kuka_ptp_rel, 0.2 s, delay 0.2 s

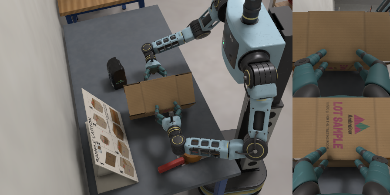R joints 14 27 -18 66 114 -90 -15, 424 -127 934, -9 99 -11, 100 9 -1, 70, tips 19 -43 131, 19 43 131, -19 43 131, -19 -42 131. L joints 0 37 -21 95 120 -64 -5, 405 87 979, 9 -99 -12, -100 -9 0, 69, tips 19 43 131, 19 -43 131, -19 -43 131, -19 42 131. Torso joints 809. Base. Camera 505 1008 2192, -1 -64 -77, -99 10 -7

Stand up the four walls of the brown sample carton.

R: PTP_REL {A1 -0.17, A2 -0.37, A3 -0.17, A4 0.72, A5 -0.33, A6 0.60, A7 0.49}
R: GRIP(69.8)
R: SET_middle({middle_x 0.0, middle_y -1.0, middle_z 0.3})
R: SET_ring({ring_x 0.0, ring_y -1.1, ring_z -0.7})
L: PTP_REL {A1 0.31, A2 -0.33, A3 -0.45, A4 0.44, A5 -0.59, A6 0.58, A7 0.70}
L: GRIP(69.4)
